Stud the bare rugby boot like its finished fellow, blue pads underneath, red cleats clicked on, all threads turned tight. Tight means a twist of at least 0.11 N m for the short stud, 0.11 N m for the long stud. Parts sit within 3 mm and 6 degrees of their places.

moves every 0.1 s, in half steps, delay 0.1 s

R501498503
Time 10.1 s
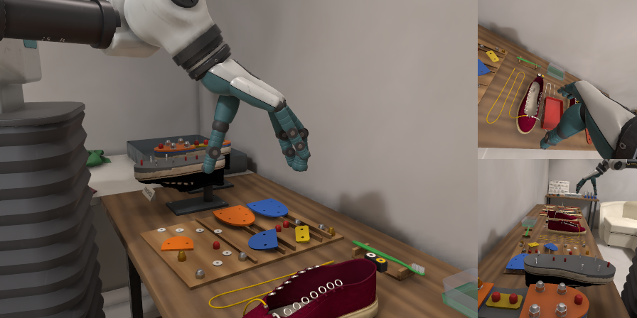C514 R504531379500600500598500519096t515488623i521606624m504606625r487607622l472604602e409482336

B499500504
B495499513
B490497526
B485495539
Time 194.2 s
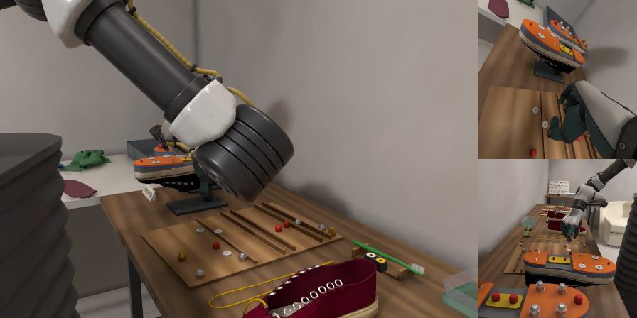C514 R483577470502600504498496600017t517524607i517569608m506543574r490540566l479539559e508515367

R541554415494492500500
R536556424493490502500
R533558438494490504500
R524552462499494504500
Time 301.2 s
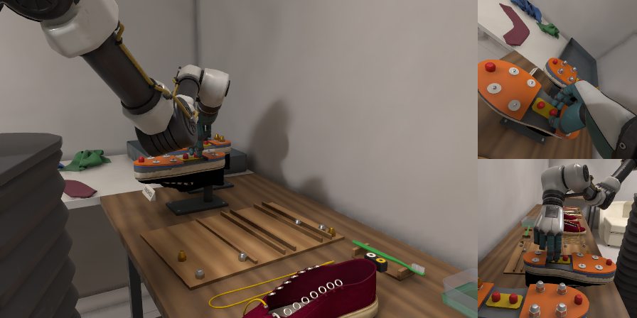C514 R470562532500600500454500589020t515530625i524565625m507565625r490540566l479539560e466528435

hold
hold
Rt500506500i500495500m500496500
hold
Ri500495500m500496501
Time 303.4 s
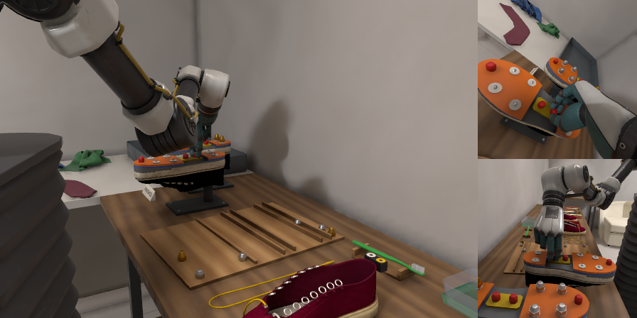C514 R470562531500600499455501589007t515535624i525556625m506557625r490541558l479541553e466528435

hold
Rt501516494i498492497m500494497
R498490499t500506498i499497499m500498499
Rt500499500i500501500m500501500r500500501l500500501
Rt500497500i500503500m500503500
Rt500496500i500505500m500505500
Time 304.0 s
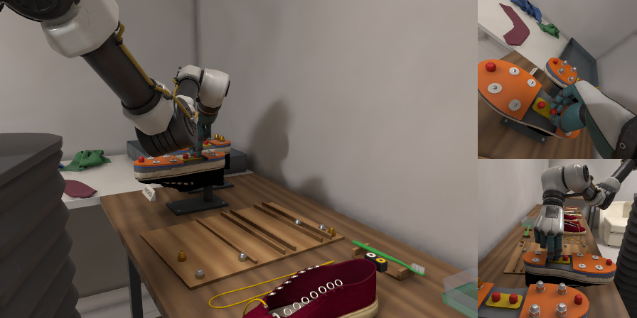C514 R470561532500600500455500589010t515532625i525557625m506557625r491542557l478541552e466528435

Rt500494500i500509500m500507500r500498503l501498503
Rt500497500i499507500r500497503l500499503
Ri499504500r500499506
Rl501498503
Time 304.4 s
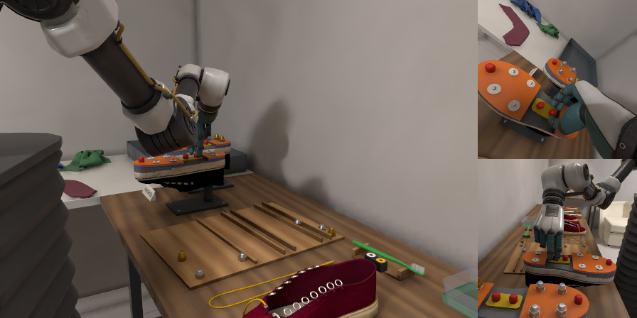C514 R470561532500600500455500589022t515528624i524565625m506564625r491539560l478540555e466527435

R497498497r500500503l501498503
Rr500500502l501499503
R499492497
R499486497r499501501
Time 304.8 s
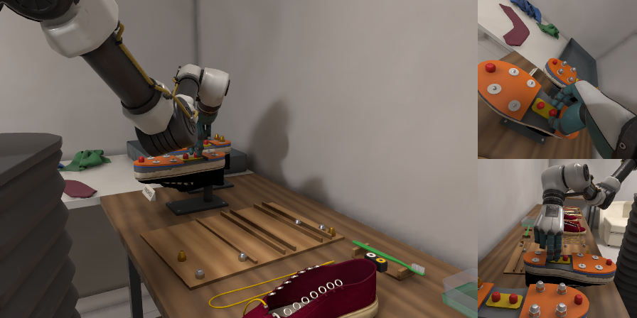C514 R470561532500600500455500589022t515528624i524565625m506565625r491539564l479538558e466528435

R499478497r499501501l500500501
R497476497
R499476497r500500501
R499478497
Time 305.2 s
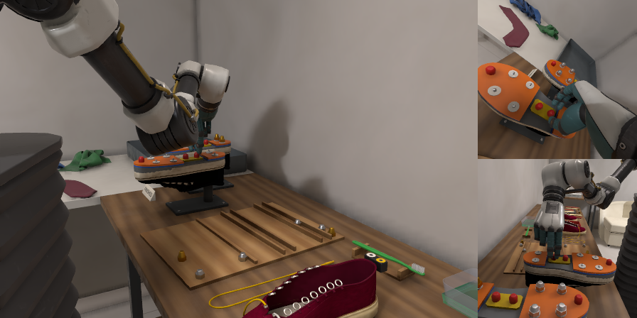C514 R470558532500600500454500589022t515528624i524565625m506565625r490540566l479539559e466527436

R499478497
R499480497
R499484497
hold
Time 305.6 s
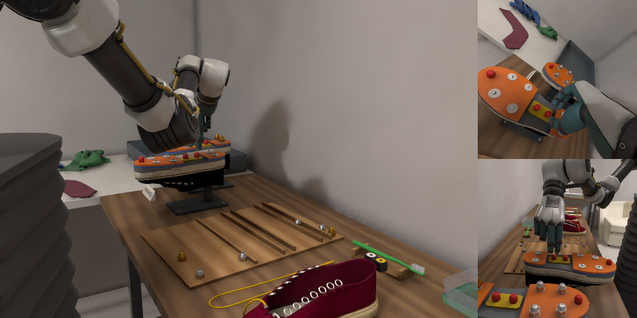C514 R470554532500600500455500589022t515528624i524565625m506565625r490540566l479539559e467526436

hold
hold
B502501499
B508505494
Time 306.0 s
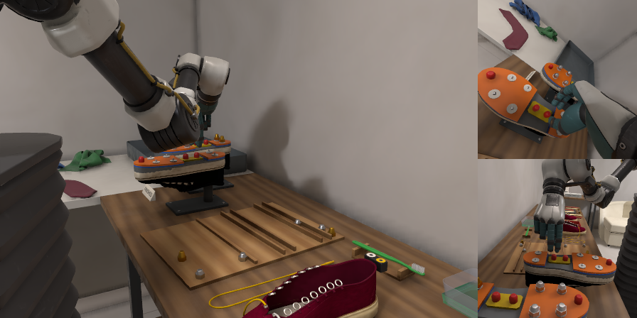C514 R471554532500600500455500589022t515528624i524565625m506565625r490540566l479539559e467526436

B517509488
B527514482
B534518477
B540521473
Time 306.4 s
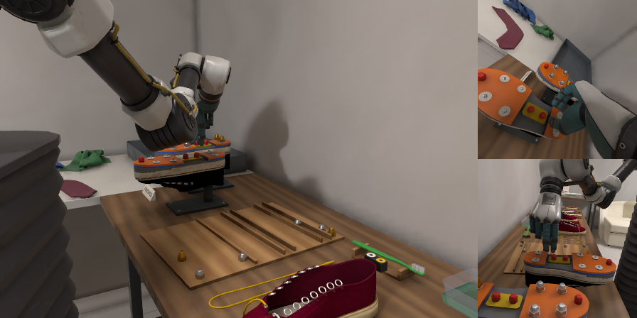C514 R472553535500600500458500591022t515528624i524565625m506565625r490540566l479539559e464526440

B542522471
B544523470
B542522471
B540520473
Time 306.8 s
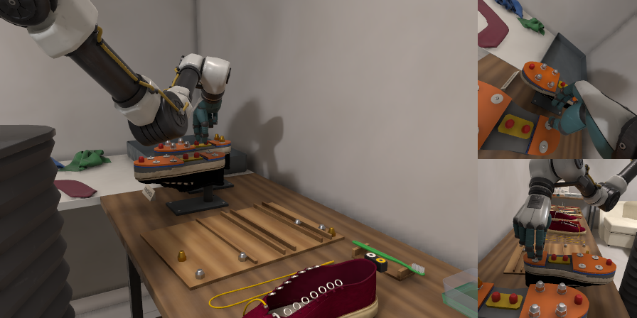C514 R475554548500600500468500595022t515528624i524565625m506565625r490540566l479539559e458526454

B534517477
B528515481
R498496495 B519511487
B510506493
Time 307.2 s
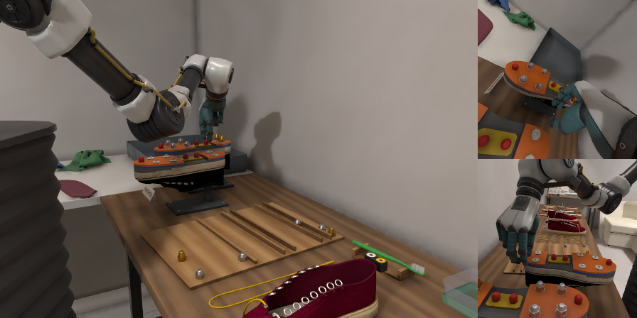C514 R477554555500600500473500596022t515528624i524565625m506565625r490540566l479539559e455526462

hold
hold
hold
hold
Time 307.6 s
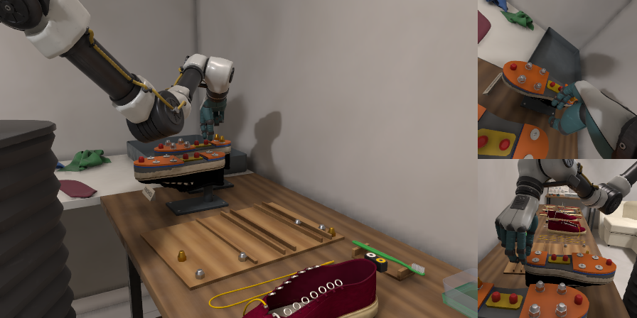C514 R478554554500600500473500596022t515528624i524565625m506565625r490540566l479539559e455526462

hold
hold
hold
hold
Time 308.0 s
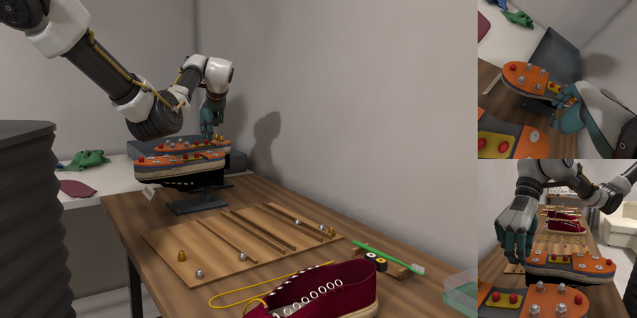C514 R477554556500600500473500596022t515528624i524565625m506565625r490540566l479539559e455526463

hold
hold
hold
R496476499500502500500
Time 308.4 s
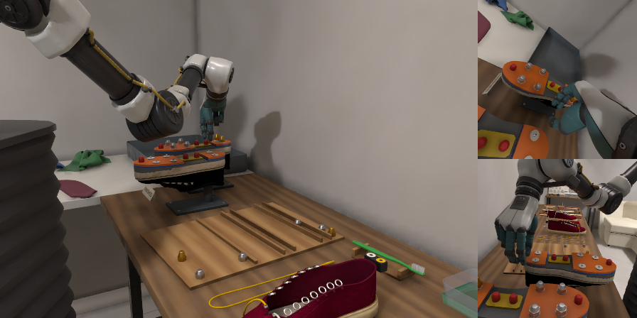C514 R478554555500600500473500596022t515528624i524565625m506565625r490540566l479539559e455526462

R496458492500504500500
R496450475501510498500
R496462454501518498500
R493484425501528498500
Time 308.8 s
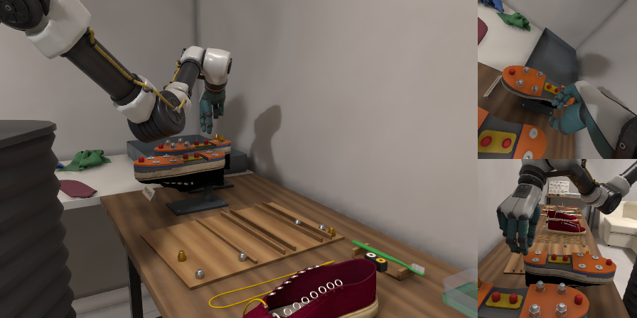C514 R477546551501600500480500598022t515528624i524565625m506565625r490540566l479539559e457528459

R491502403501534498500
R486516391498536499500
R487522389498536499500
R487530389498536499500
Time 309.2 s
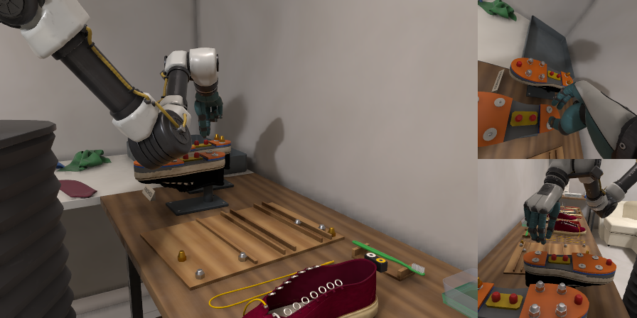C514 R476549530502600500505500600022t515528624i524565625m506565625r490540566l479539559e463536436

R485532388501534498500
R486532391501534498500
R486534391499534497500
R486536393498534499500
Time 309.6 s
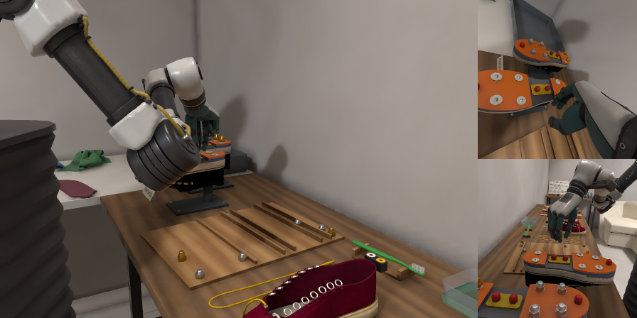C514 R473556507504600500529499596022t515528624i524565625m506565625r490540566l479539559e469535409

R486536393498534499500
R488536392498534499500
R488538392499534497500
R488540393500532500500
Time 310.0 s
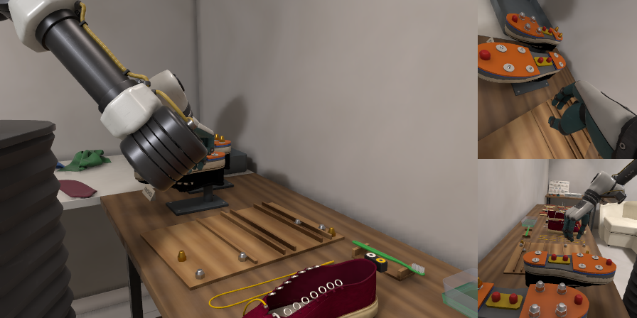C514 R471564485505600499551499586022t515528624i524565625m506565625r490540566l479539559e473526386

R488540393500532500500
R491540395500530500500
R491542395499530502500
R493548395501528503500
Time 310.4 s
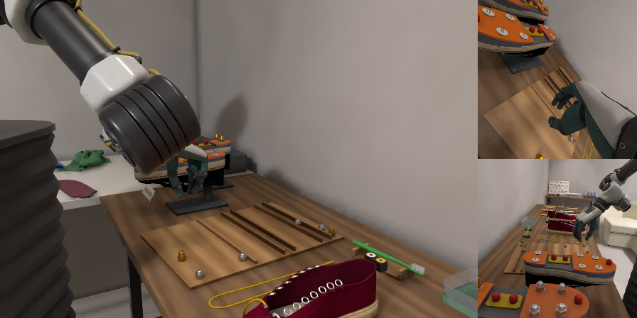C514 R470572463504600499568498573022t515528624i524565625m506565625r490540566l479539559e472513368

R493552402501526504500
R496562418501522504500
R497566437501518504500
R498562465501512503500
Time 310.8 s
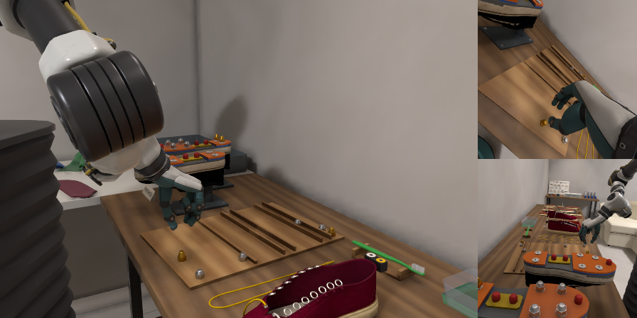C514 R469583447501600500578499562022t515528624i524565625m506565625r490540566l479539559e464509357

R498550489
R497528501
hold
hold
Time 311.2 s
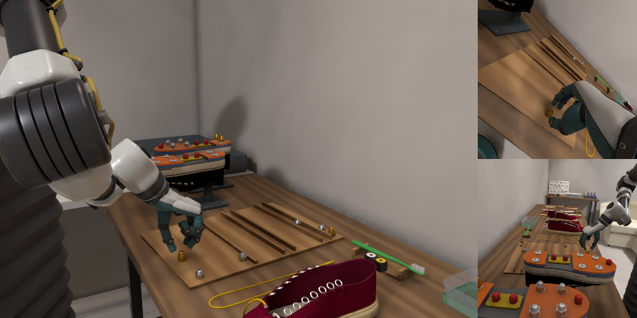C514 R469591444500600500580500559022t515528624i524565625m506565625r490540566l479539559e451516353

hold
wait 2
R498498506
hold
R498498506
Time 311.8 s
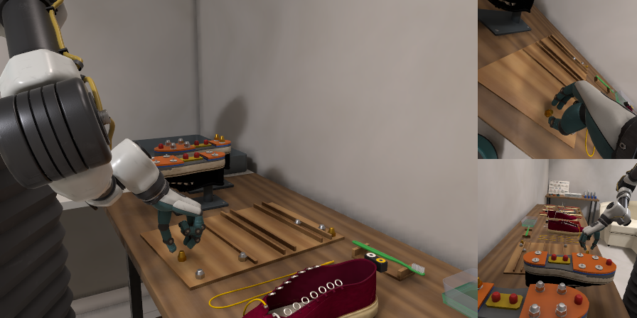C514 R469591444500600500580500560022t515528624i524565625m506565625r490540566l479539559e451516353

hold
hold
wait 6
R499508504
R499518504
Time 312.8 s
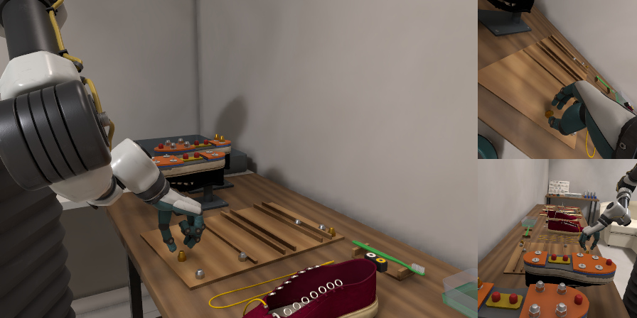C514 R469592444500600500580500560022t515528624i524565625m506565625r490540566l479539559e451517353

R499522504
R497520501
R497516503
R497512501
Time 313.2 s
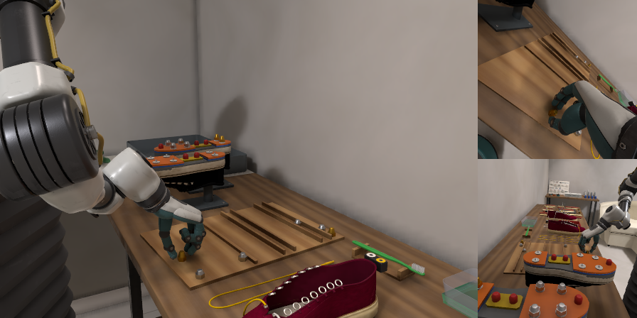C514 R469597444500600500580500560022t515528624i524565625m506565625r490540566l479539559e446520354

R499506502
R499504502
hold
hold
Rt500505500i500495500m500496500
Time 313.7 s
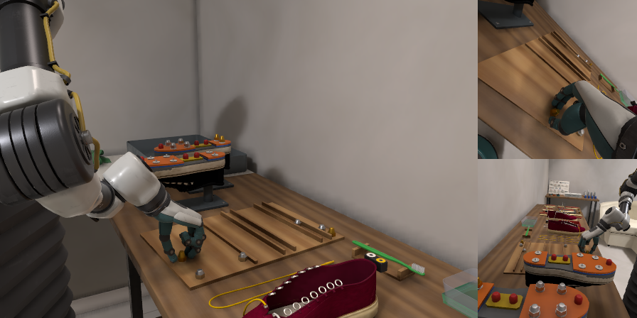C514 R469598444500600500580500560022t515528624i524565625m506565625r490540566l479539559e446521354

hold
Ri500495500m500496500
Rt501506500i500495500m500496500
Rt501506500i500495500m500496500
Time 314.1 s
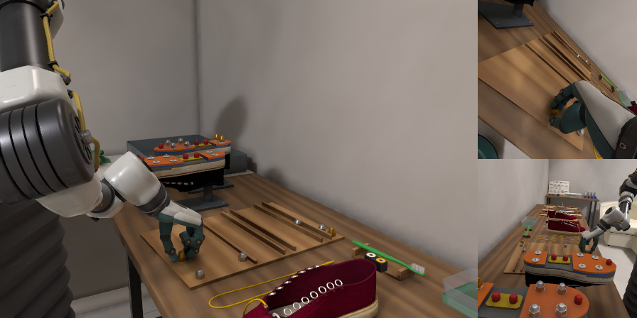C514 R469598444500600500580500560015t514530625i524560625m506561625r490540566l479539559e446521354

Rt501507499i500495500m500495500
Rt501502499i500494500m500501500
hold
Rt501509498i499498499m500497499r500500499
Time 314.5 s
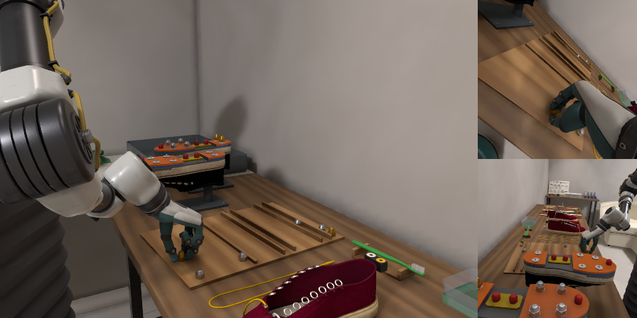C514 R469597444500600500580500560012t515531625i524555626m507559626r490540566l479539559e446521354

Rt501515497i499497498m500494498r500500497l500501498
Rl501500497
Rt501512497i499497498m499495498r500500497l501501497
Rr500500497l501501497
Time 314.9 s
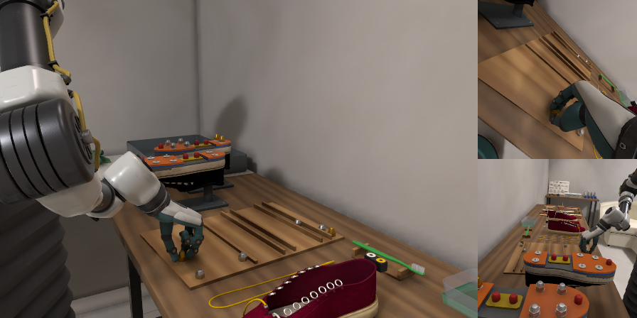C514 R469597444500600500580500560009t515533625i524555625m507559626r490540563l479539557e446521354

Rm499494498r500500497
R499500502
R499498502i499496499r500500497l500500498
R499494502
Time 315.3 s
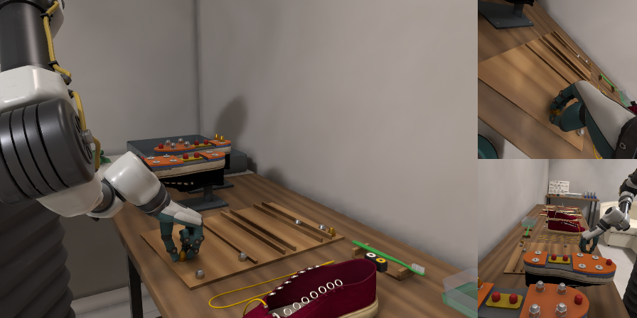C514 R469597444500600500580500560009t515533625i524555625m506559626r490540560l479540554e446521354

R497488501t500509497r500501497l500500498
R497478501t500508498i499497499m500495498r500501499l500501499
R499464504500498500500r500502499
R498450510498494499500
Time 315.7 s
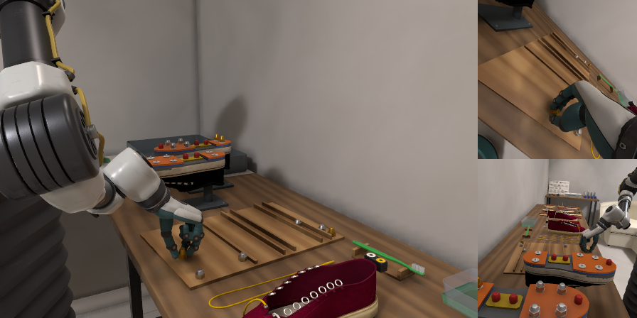C514 R469594444500600500580500560010t515533625i524555625m506560626r490541558l479541552e449518354

R499438538496482499500r499501500l500500501
R500432566494472498500
R503436592493462495500
R502442605491456495500
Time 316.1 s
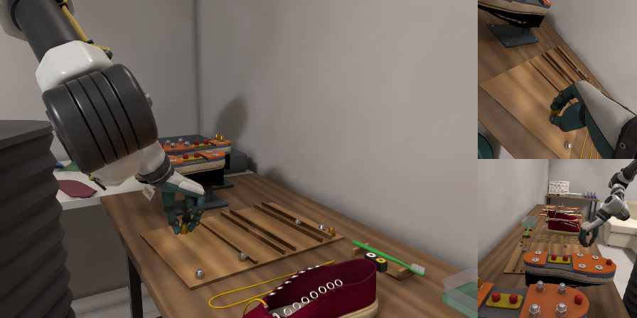C514 R470581455502600497568501573010t515533625i524555625m506560626r490542558l478541553e467512362

R502448611493452495500
R504450612492452497500
R506450613492452497500
R510450614494450498500
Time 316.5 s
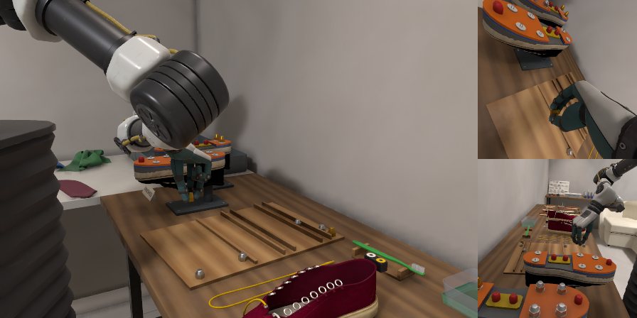C514 R472572475506600493544504590010t515533625i524555625m506560626r490542558l478541553e481510377

R510450612496448501500t499509497m500494497
R513448611497446503500t499510497m500493497l500500499
R514446607499446504500t499511497i499496499r500501499
R518444604501444504500r500501498l500501498
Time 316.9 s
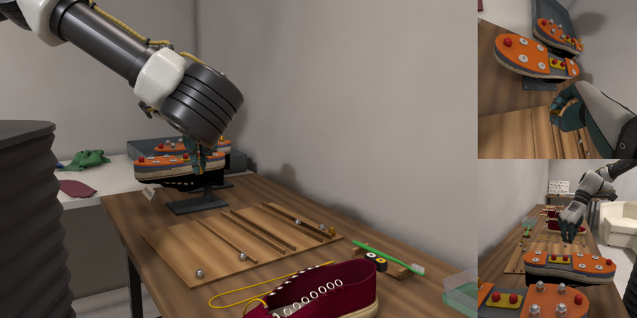C514 R475561499508599492504507600009t514533625i523555625m506559626r490542558l478541552e485516400

R519446600500442506500
R520448597502442507500i500497499
R520450597504440508500
R524452594505438508500
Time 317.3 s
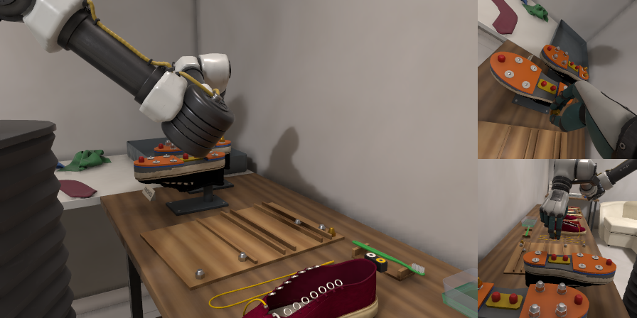C514 R480551519505600495464506593009t514533625i524555625m506559626r490543556l478542551e480523424

R520466580506442506500
R514488562506450506500
R507514539505464504500
R501532515504480501500
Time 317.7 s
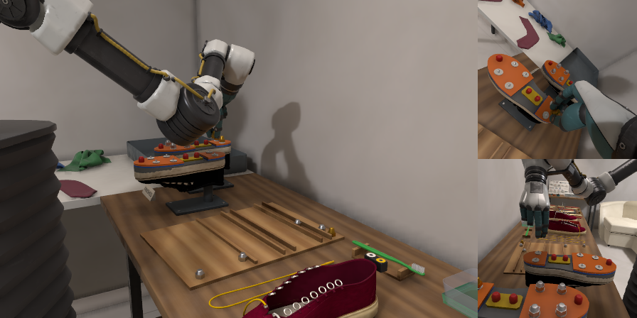C514 R483548532500600499436501577009t514533625i524555625m506560626r490543556l478542551e475523443

R499530502502492501500
R499514497t500508498i499499499m500494497
Rr500500501l501499501
hold
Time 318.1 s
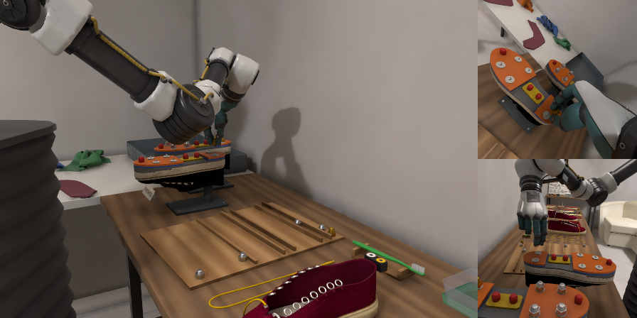C514 R483553533500600500431500573010t514533625i524555625m507560626r490543556l478542551e472523447

Rr500500502l501499502
hold
hold
R498496495
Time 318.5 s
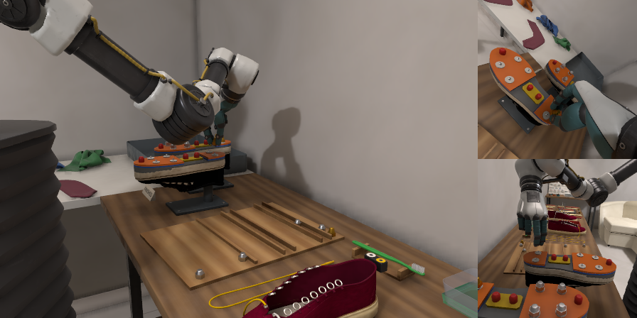C514 R483553533500600500431500573010t514533625i523555625m507560626r490543558l478541553e472523447

hold
hold
R499496497
hold
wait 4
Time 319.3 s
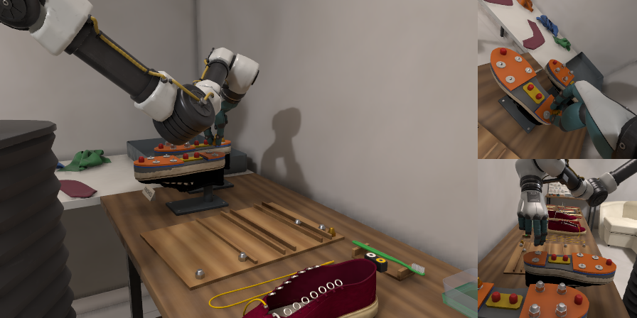C514 R483553533500600500431500573010t514533625i523555625m507560626r490543558l478541553e472523446

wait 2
R495506496
R495514496
R495520496
R496518499
R496514499
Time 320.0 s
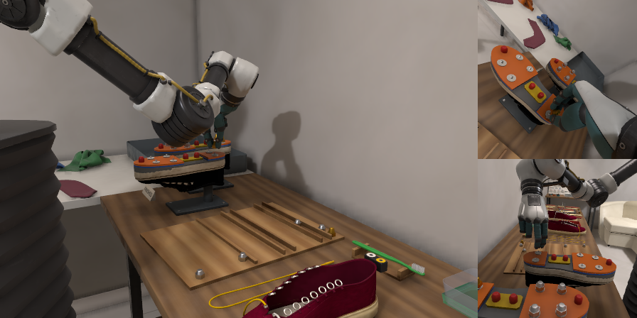C514 R483556533500600500431500573010t514533625i523555625m507560626r490543558l478541553e472524446

R496508499t501508498r500499500
R496506499
R498504499
hold
